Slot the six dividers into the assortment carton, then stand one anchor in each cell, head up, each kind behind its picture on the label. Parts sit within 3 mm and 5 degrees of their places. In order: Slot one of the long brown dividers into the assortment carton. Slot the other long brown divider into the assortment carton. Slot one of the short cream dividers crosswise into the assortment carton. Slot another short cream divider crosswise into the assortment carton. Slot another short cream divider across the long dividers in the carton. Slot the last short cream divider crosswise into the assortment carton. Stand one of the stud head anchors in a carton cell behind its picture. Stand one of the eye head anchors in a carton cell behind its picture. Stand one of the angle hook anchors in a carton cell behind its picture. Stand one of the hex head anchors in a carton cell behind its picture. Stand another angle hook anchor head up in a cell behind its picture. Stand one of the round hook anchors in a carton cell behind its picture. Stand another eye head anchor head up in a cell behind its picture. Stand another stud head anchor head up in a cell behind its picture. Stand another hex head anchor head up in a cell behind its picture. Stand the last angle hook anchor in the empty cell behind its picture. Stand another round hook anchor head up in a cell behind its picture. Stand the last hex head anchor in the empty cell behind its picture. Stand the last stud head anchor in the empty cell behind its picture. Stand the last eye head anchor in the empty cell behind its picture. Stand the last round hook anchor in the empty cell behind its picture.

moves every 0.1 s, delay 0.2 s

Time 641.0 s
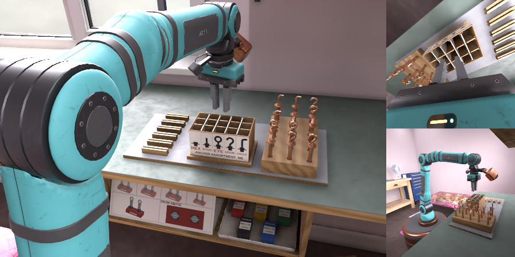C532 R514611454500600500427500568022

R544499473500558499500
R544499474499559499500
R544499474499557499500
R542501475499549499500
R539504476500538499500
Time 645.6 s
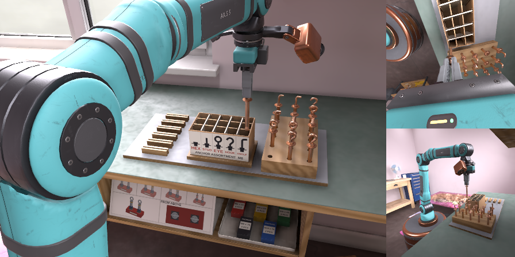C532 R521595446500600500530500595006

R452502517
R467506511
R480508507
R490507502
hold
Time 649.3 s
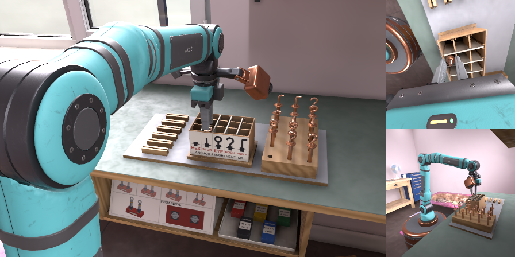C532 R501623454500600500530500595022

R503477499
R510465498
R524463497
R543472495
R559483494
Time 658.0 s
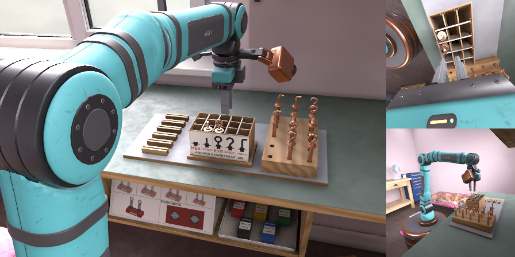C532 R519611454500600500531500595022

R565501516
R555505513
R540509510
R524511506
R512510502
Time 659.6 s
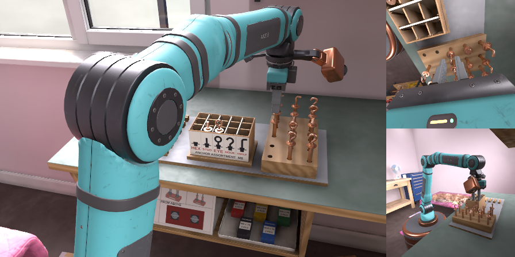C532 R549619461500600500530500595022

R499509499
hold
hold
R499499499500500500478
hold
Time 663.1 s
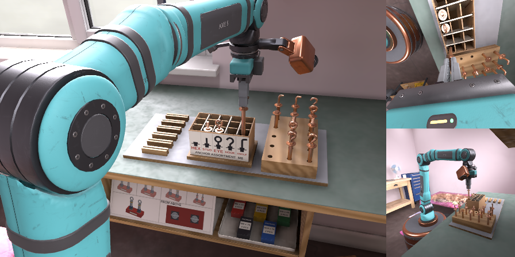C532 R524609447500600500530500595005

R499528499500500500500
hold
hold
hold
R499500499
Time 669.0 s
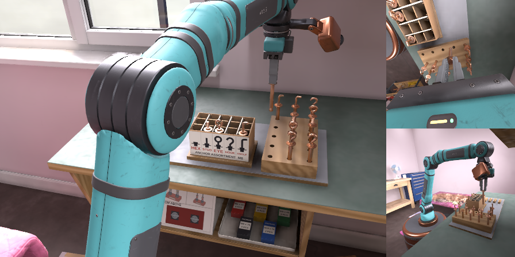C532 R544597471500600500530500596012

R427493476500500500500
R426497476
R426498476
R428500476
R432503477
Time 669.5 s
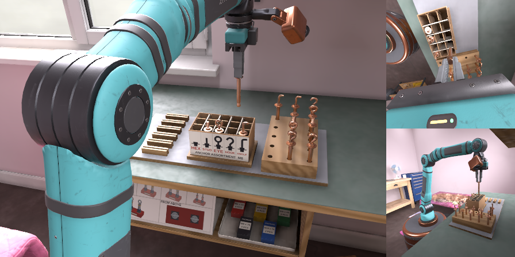C532 R518592464500600500530500596012

R444511481
R458519486
R475522491
R487519495
R494511497
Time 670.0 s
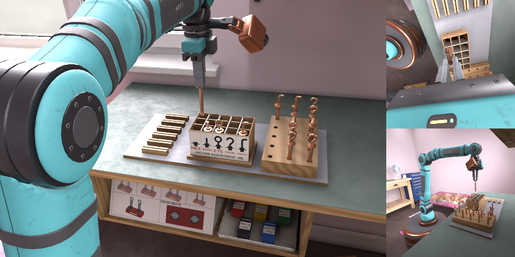C532 R495595457500600500530500596012

R498505498
R499501499
hold
hold
hold
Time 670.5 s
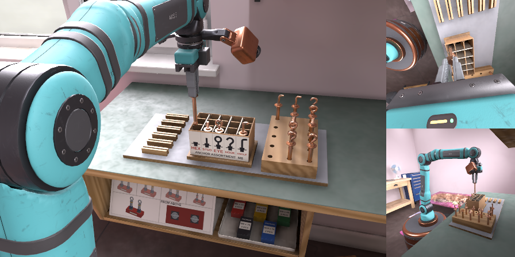C532 R493600457500600500530500596012

hold
R500499499
R501499499
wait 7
R499507499
R500518499500501500500
R500537499
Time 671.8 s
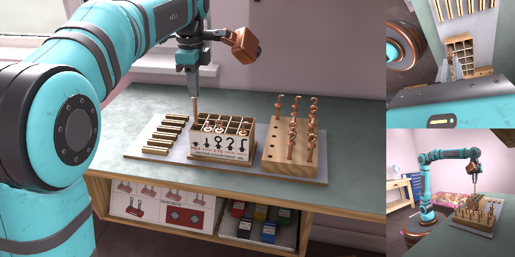C532 R493600457500600500530500596012

R500551499
R500555499
R499552499
R499539498
R499527498
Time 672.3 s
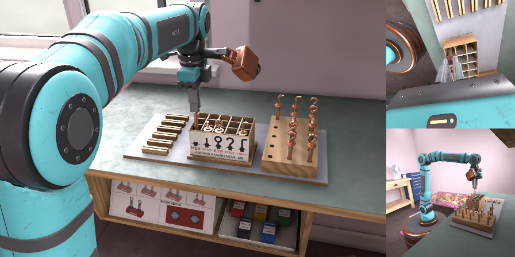C532 R493615457500600500530500595012

R500515499
R500507499
hold
hold
hold
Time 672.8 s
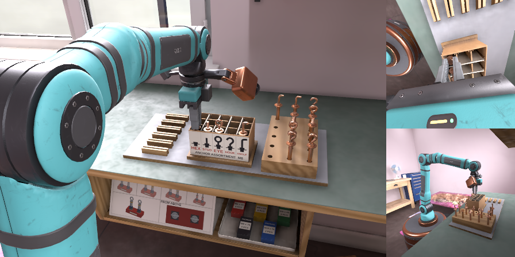C532 R493625456500600500530500595012

R500499499500500500510
hold
hold
hold
R499495499
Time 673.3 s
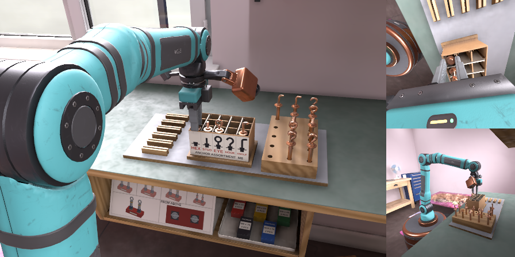C532 R493625456500600500530500595022

R499488500
R504477502
R512463505
R526460512
R542466520
R556479526
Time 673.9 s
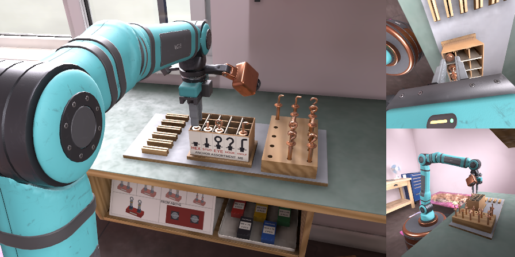C532 R495618457500600500530500595022

R564490530
R568495532
R568497532
R569498533
R569499532
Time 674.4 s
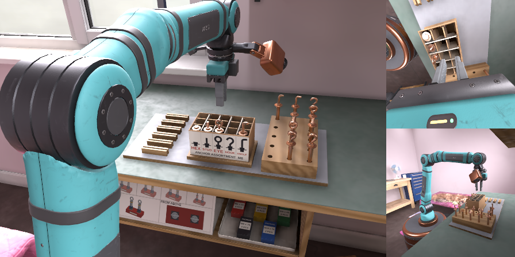C532 R517611467500600500530500595022

R568499532
R566499532
R560501529
R552503525
R539506518
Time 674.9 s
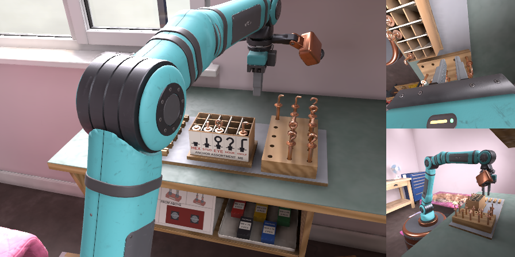C532 R543611479499600500530500595022

R524509511
R512509505
hold
hold
hold
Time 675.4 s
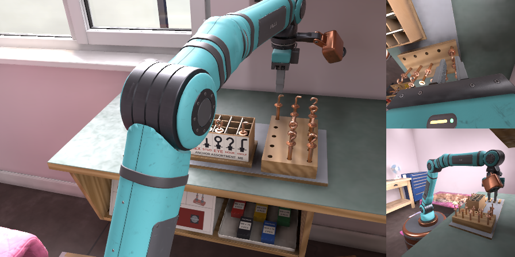C532 R556614484500600500530500595022

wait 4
R498498499
hold
hold
R498504500
R497510501
R497517501500499500500
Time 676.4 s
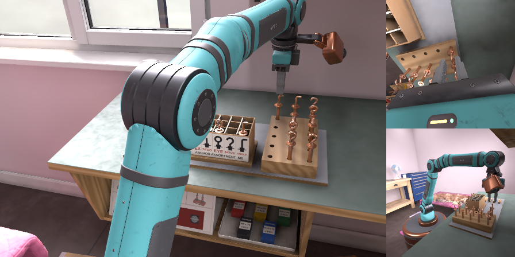C532 R556615484500600500530500595022

R498521501
R499520500
R499515500
R499508499
hold
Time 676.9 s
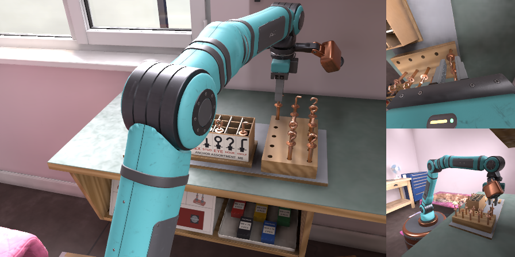C532 R556622485500600500530500596022

hold
R499499499500500500478
hold
hold
hold
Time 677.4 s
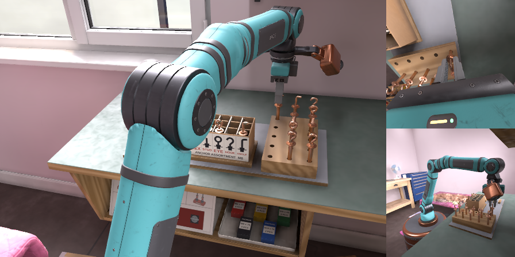C532 R556623485500600500530500596005

R499497500
R499491500
R498480499
R497462497
R495445493
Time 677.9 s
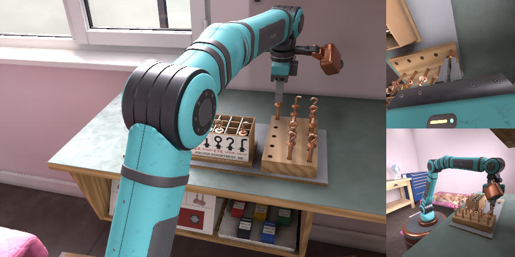C532 R556622485500600500530500596005

R488435483
R478434472
R466444459
R456458450
R450475444
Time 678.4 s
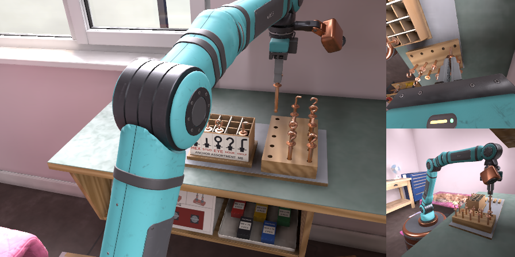C532 R551600479500600500530500596005

R448487442
R451495447500500500500
R457500455
R469505468
R481508480
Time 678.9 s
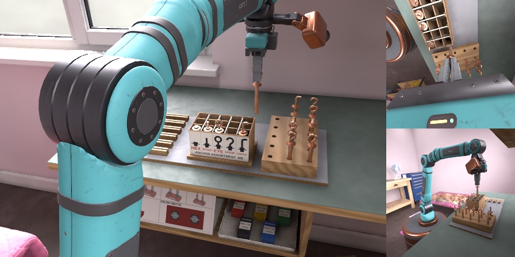C532 R532595459500600500530500595005

R491507490
hold
R498501498
hold
hold
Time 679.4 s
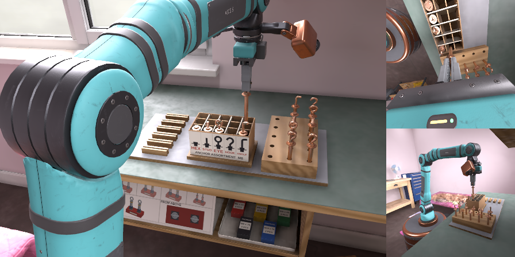C532 R527597455500600500530500596005

hold
R499498499
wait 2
R499507499
R499518498
R499537498500501500500
R499551498
R499556499
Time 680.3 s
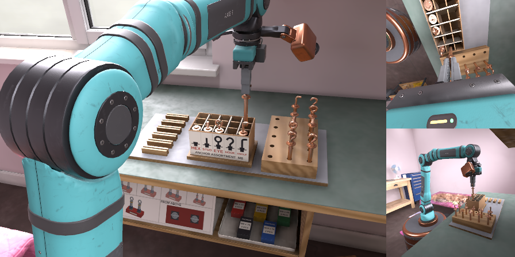C532 R527602455500600500530500595005

R499552499
R499540499
R499528499
R499515499
hold
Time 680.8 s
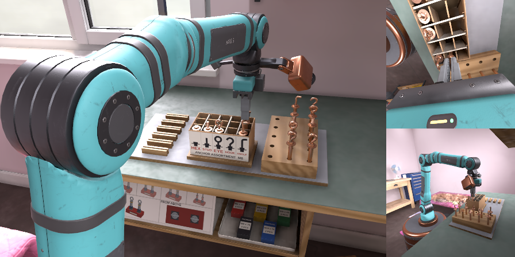C532 R527620454500600500530500595005

hold
R499500499
hold
hold
R499500499500500500517
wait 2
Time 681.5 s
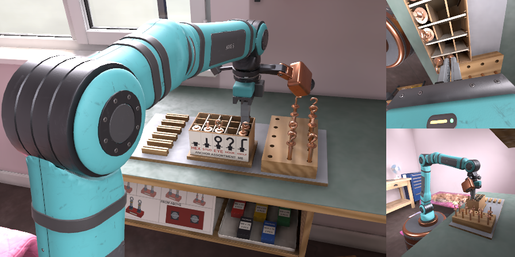C532 R527622454500600500530500595006

hold
R499494499
R499487499
R502475498
R505463495
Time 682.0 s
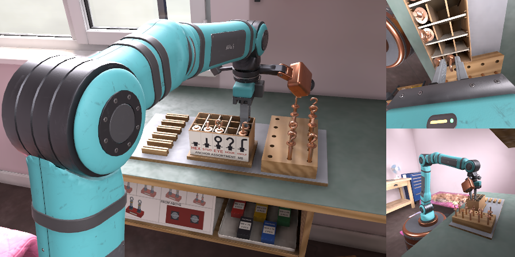C532 R527622454500600500530500595022

R517462486
R532471474
R547483463
R556492456
R556499456
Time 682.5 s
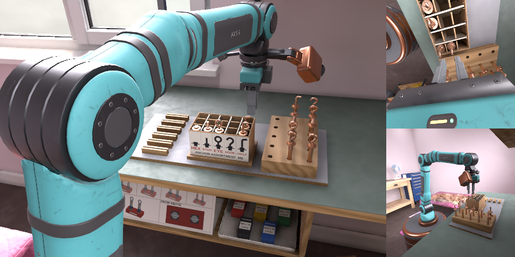C532 R534611448500600500530500595022

R549504461
R537509470
R523512481
R511511490
hold
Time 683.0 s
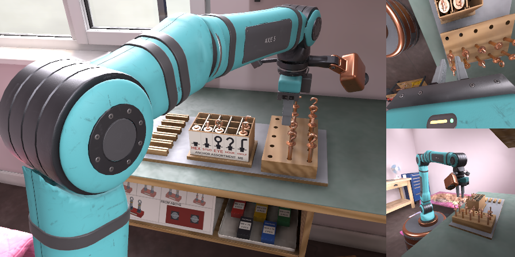C532 R552612434499600500530500595022

R501503498
hold
hold
R499499499
hold
